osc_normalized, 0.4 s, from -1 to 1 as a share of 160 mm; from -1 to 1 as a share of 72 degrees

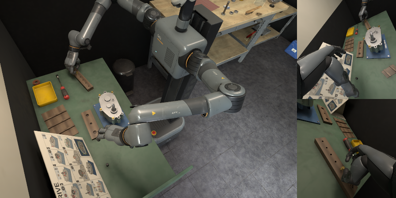R 587 -326 880, 0 0 -100, 80 60 0, 10, tips 17 28 107, 26 65 109, 6 44 75, -13 40 67. L 586 319 1069, -1 0 -100, -57 82 0, 96, tips 17 22 117, 30 -115 118, 6 -116 119, -19 -116 116. Base. Camera 689 599 1807, -37 -44 -82, -85 52 10

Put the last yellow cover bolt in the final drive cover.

[-0.002, -0.004, -0.151, 0.000, 0.000, 0.000, 0.79, 0.000, 0.000, 0.000, 0.000, 0.000, 0.000, 0.000, 0.000, 0.000, 0.000, 0.000, 0.000, 0.000, 0.000, 0.000, 0.000, 0.000, 0.000, -1.00, 0.000, 0.000, 0.000, 0.000, 0.000, 0.000, 0.000, 0.000, 0.000, 0.000, 0.000, 0.000, 0.000, 0.000, 0.000]
